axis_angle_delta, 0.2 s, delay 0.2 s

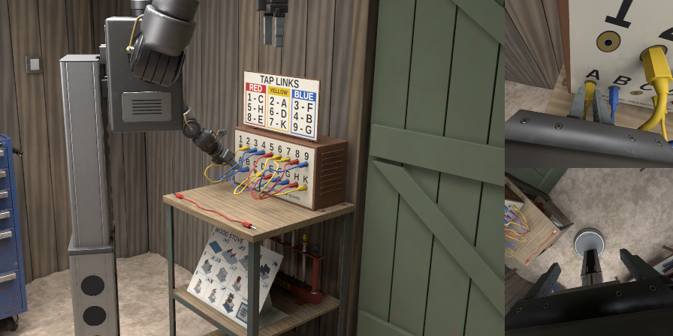R 372 -82 1445, 0 0 -100, 0 -100 0, 110. L 419 735 893, 67 37 -64, 48 -88 0, 15. Base. Camera 9 -1576 1510, 20 95 -26, 98 -20 2

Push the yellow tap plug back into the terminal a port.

right position: 0.6 0.4 -0.1; rotation: -0.62 0.79 0.00 0.3
left position: 2.0 1.2 0.0; rotation: 0.51 -0.79 0.35 1.4; gripper: 0.0
base: 0.0 0.0 0.0
